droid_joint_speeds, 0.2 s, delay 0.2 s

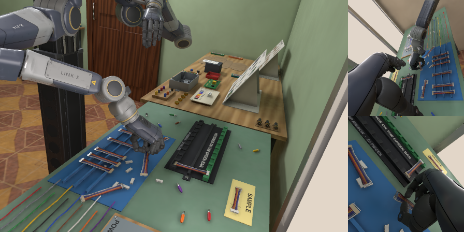R joints 80 78 -123 119 33 -38 47, 400 -229 42, 1 1 -100, 95 32 1, 3, tips 18 33 107, 18 58 108, 6 45 63, -10 43 56, -22 42 51. L joints 47 75 -42 144 96 -83 27, 249 39 319, 10 -24 -97, -37 89 -26, 96, tips 15 12 123, 21 -106 124, 4 -106 125, -13 -107 122, -28 -104 102. Torso joints 581. Base. Camera 633 -815 490, -25 87 -44, 94 33 12

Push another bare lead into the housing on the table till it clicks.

[0.03, -0.22, -0.14, -0.18, -0.22, 0.07, -0.01, 1.00, 0.000, 0.000, 0.000, 0.000, 0.000, 0.000, 0.000, 0.000, 0.000, 0.000, 0.000, 0.000, 0.000, 0.000, 0.000, 0.00, -0.01, 0.00, 0.00, 0.00, 0.00, -0.01, 0.00, 0.000, 0.000, 0.000, 0.000, 0.000, 0.000, 0.000, 0.000, 0.000, 0.000, 0.000, 0.000, 0.000, 0.000, 0.000, 0.000, 0.000, 0.000, 0.00]
